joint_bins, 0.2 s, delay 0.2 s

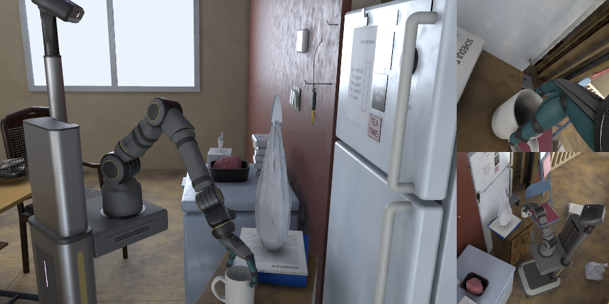R joints 69 37 -24 102 63 12 -52, 78 -520 879, 0 0 -100, -1 -100 0, 79, tips 12 -9 103, 17 84 106, 4 81 105. Torso joints 553. Camera -647 -1139 1465, 71 66 -25, 68 -73 1

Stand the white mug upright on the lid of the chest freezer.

128 128 128 128 128 128 128 189 128 130 127 127 126 127 128 125 127 128
